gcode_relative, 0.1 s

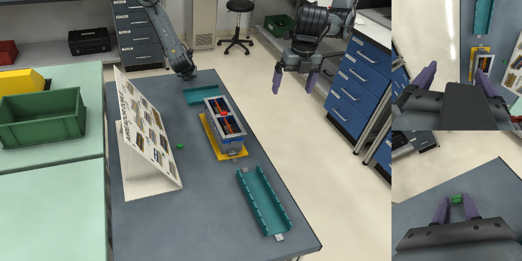R -89 -361 869, -71 5 -70, 8 100 0, 34. L 461 -53 1154, 0 0 -100, 0 -100 0, 94. Base. Camera 1167 -388 1631, -74 4 -67, 5 100 1

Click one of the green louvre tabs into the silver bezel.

T1 G91 G1 X0.1 Y0.4 Z-0.2 A0.0 B0.0 C0.0 S0.0
